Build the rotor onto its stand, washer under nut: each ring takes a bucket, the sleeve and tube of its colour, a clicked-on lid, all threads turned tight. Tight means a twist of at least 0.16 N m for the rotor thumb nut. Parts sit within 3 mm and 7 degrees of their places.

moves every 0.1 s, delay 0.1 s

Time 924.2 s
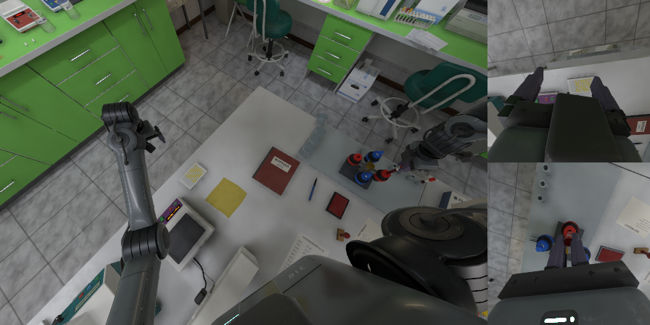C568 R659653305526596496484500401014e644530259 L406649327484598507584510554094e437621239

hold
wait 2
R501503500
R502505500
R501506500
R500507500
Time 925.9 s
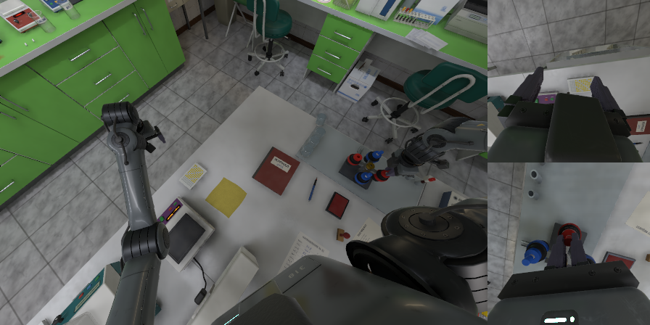C568 R659669305526596495484499401014e646540267 L406649327484598507584510554094e437621239

hold
hold
hold
R500499500
R500494500
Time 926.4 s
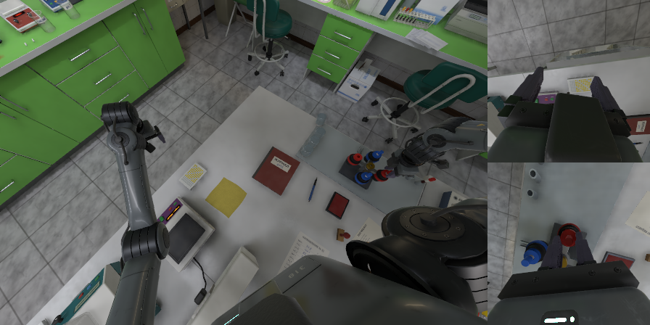C568 R659669305525597495484499401028e646540266 L406649327484598507584510554094e437621239

R502488500
R509482500
R518480499
R531488498
R542498497
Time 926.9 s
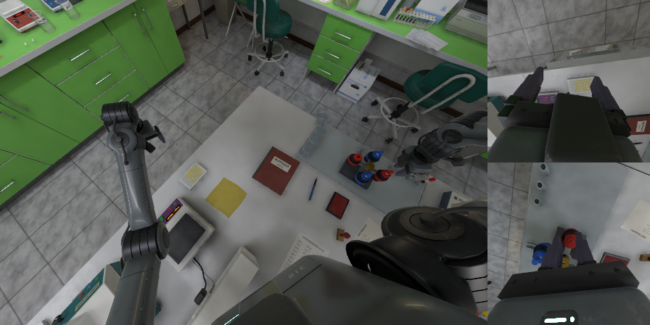C568 R665661304525597495484499401028e646535263 L406649327484599507584510554094e437621239

R548505496500500499500
R549507497
R549508497
R549508496
R550508496
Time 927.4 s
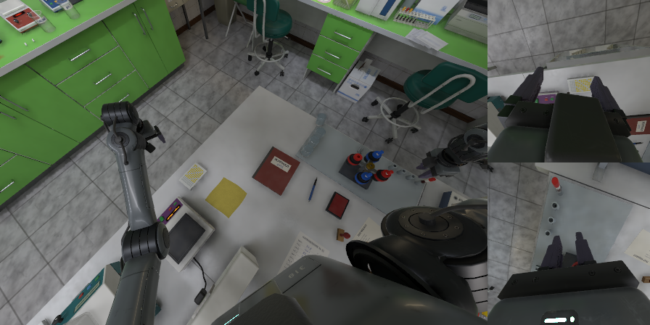C568 R691664303526596495484499401028e646539265 L406649327484599507584510554094e437621239

R549508497501500499500
R546508497
R542509497
R530514498
R518518499
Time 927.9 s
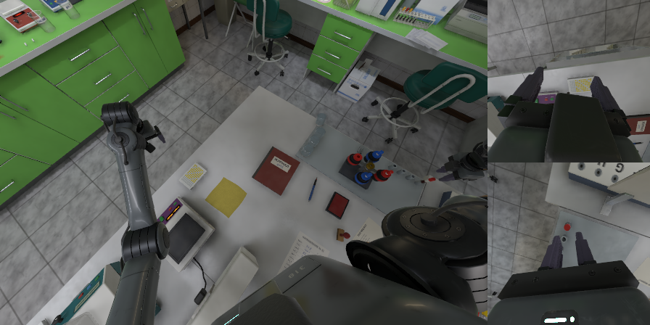C568 R717670301526596495484500401028e648554273 L406649327484599507584510554094e437621239

R508516500
R502510500
R500505500
hold
hold
